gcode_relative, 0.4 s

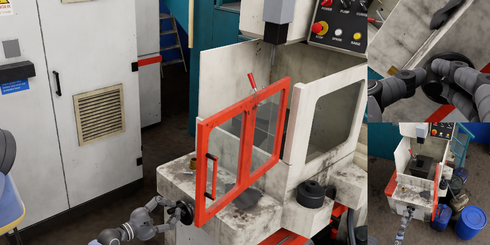R 599 -389 859, 100 -8 0, -5 -61 -79, 6, tips 0 -14 174, 15 13 176, -15 16 176. Camera -129 -1199 1756, 62 65 -45, 73 -69 1

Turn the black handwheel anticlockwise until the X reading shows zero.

G91 G1 X1.0 Y11.5 Z-3.1 A-15.5 B0.7 C-0.1 S0.0
M100 (index) 0.0 -1.1 0.5
M100 (middle) 0.0 -2.1 -0.3
